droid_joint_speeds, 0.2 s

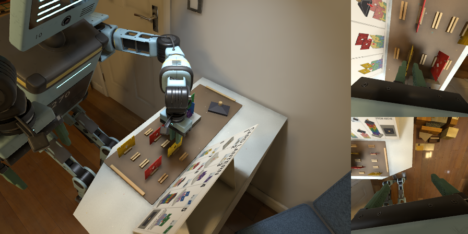R joints 158 60 -89 105 -62 115 -129, 422 -329 342, 0 0 -100, 0 -100 0, 110. L joints 122 13 -89 77 90 -91 -40, 569 34 90, 1 0 -100, -97 24 -1, 17. Torso joints 340. Base. Camera 782 -451 757, -28 64 -72, 90 43 3

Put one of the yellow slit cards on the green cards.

[0.00, 0.00, 0.00, 0.00, 0.00, 0.00, 0.00, 0.00, -0.04, 0.00, -0.01, 0.00, -0.03, 0.03, 0.00, 0.84, 0.000, 0.000, 0.000, 0.00]
